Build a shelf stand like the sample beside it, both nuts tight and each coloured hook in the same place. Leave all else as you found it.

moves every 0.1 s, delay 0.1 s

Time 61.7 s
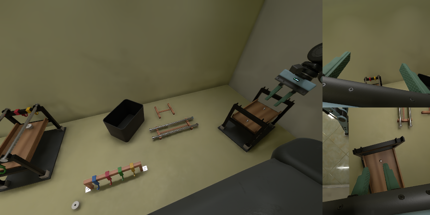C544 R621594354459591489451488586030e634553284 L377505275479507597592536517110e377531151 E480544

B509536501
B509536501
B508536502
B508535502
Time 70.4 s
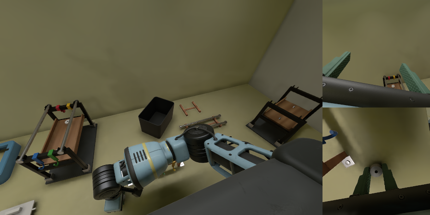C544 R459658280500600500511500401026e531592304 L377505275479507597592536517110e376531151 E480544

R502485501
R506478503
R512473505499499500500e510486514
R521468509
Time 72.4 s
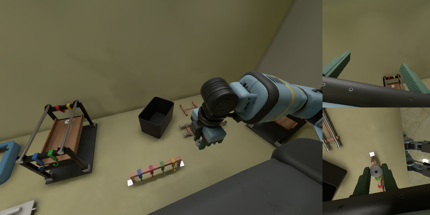C544 R536604311499600499528499404026e613556306 L377505275479507598592536517110e376531151 E480544

R556500524500496500500
R556500523500496500500
R556500523500496500500
R555500523500497500500
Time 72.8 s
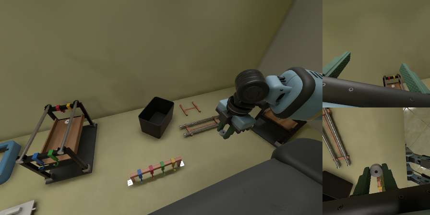C544 R562604321499600499533499406026e631550287 L377505275479507598592536517110e376531151 E480544

R556500524500497500500
R556500524500496500500
R555500523500496500500
R554500523501496500500
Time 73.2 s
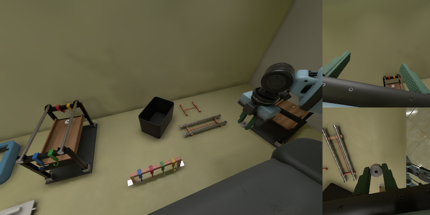C544 R587604332499600498538499408026e638544274 L377505275479507597592536517110e376531151 E480544

R553500523501496500500
R552500522500497499500
R551500521500497499500
R549500521500496500500
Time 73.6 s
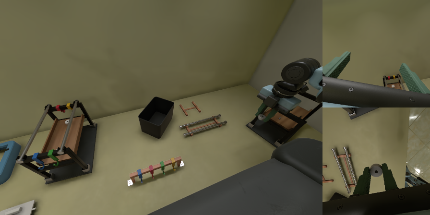C544 R611604341498600498543499410026e639542271 L377505275479507597592536517110e376531151 E480544

R547500520500496500500
R547500520501497499500
R546501521501497499500
R546501521500497500500
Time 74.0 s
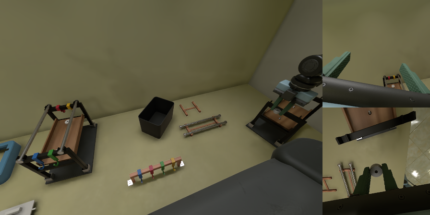C544 R633603350498600498548499412026e638544274 L377505275479507597592536517110e376531151 E480544

R544502520500497500500
R537507517500497499500e486506525
R529512514e484505525
R523515512501498499500
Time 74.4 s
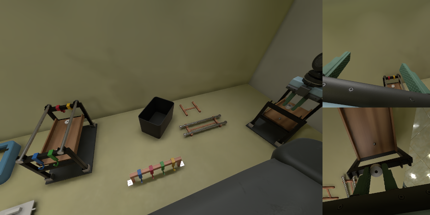C544 R653606358498600498551499414026e631548287 L377505275479507597592536517110e376531151 E480544

R515520507
R506522503
R501519501
R500513501
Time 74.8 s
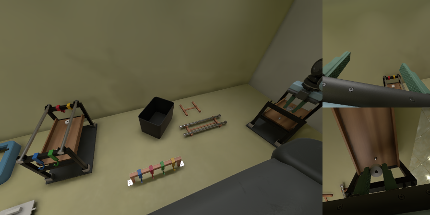C544 R659613360498600498553499415026e628552291 L377505275479507597592536517110e376531151 E480544

R500508500
R500504500
hold
hold
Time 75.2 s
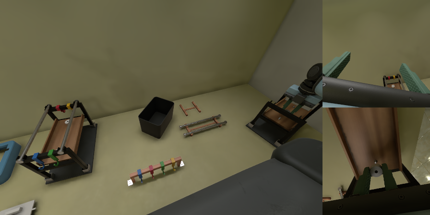C544 R659617360499600499553500415026e627553292 L377505275479507597592536517110e376531151 E480544

R499503500
R498508500
R498512501501500499500
R499513501
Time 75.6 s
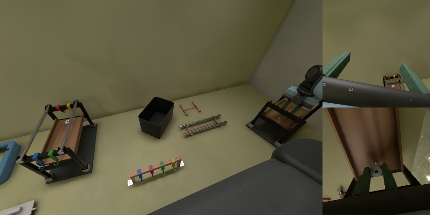C544 R659620360499600499553500415026e627554292 L377505275479507597592536517110e376531151 E480544

R500510500501500499500
R500507500
hold
hold
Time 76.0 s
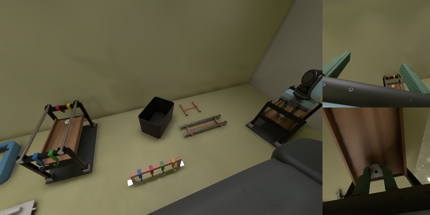C544 R659624360500600500553500415026e627555292 L377505275479507597592536517110e376531151 E480544

hold
R500501500
R501502500
R501503500
R500504500
R500505500
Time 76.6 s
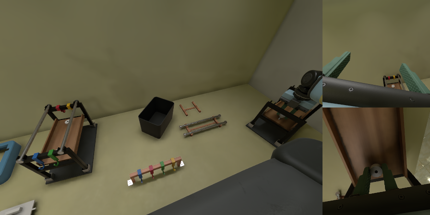C544 R659624360500600500553500415026e627555292 L377505275479507597592536517110e376531151 E480544

R500505500
R500505500
R500505500
R500505500
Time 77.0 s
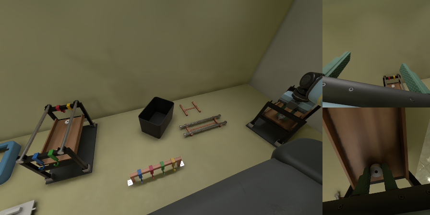C544 R659627360500600500553500415026e626556292 L377505275479507597592536517110e376531151 E480544

R500500500
hold
hold
hold
